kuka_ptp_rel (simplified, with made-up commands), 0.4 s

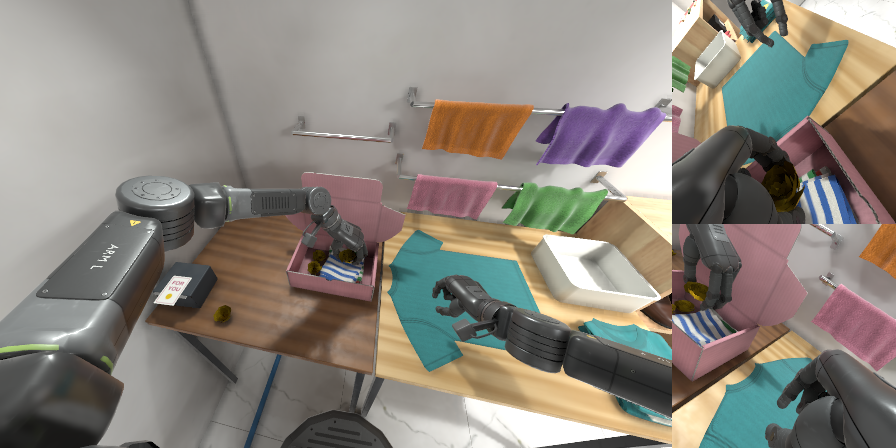R joints 55 70 -86 130 10 -43 82, 404 -197 902, 21 22 -95, 95 19 26, 8, tips 15 30 124, 15 64 125, 7 44 74, -10 40 66, -22 39 59. L joints 88 23 -110 71 122 -45 -63, 523 41 885, 10 7 -99, 6 100 7, 32, tips 15 -23 124, 24 -71 125, 6 -70 125, -10 -41 65, -21 -40 58. Torso joints 338. Base. Head 8 42. Camera 81 10 1435, 72 10 -68, 14 -99 0

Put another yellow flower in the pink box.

R: PTP_REL {A1 0.01, A2 0.00, A3 0.01, A4 0.08, A5 -0.01, A6 -0.08, A7 0.01}
R: GRIP(8.7)
L: PTP_REL {A1 -4.24, A2 -3.68, A3 1.06, A4 -6.57, A5 -0.78, A6 -0.11, A7 -2.65}
L: GRIP(31.8)
